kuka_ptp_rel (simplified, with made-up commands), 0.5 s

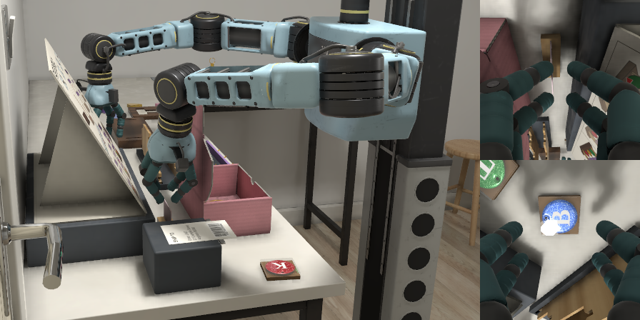R joints 93 41 -100 65 -84 85 -22, 585 -294 78, -1 0 -100, -69 -72 1, 69, tips 19 -43 131, 19 42 131, -19 43 131, -19 -43 131. L joints 102 57 -106 108 -78 67 52, 477 177 96, 8 -29 -95, 99 9 6, 12, tips 19 14 131, 19 -14 131, -19 -14 131, -19 15 131. Torso joints 630. Base. Camera 602 1274 508, -22 -93 -30, -97 23 3

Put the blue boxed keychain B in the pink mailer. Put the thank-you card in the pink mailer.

R: PTP_REL {A1 -0.11, A2 -0.27, A3 0.02, A4 -0.52, A5 0.02, A6 -0.04, A7 -0.24}
R: GRIP(69.9)
L: GRIP(12.4)
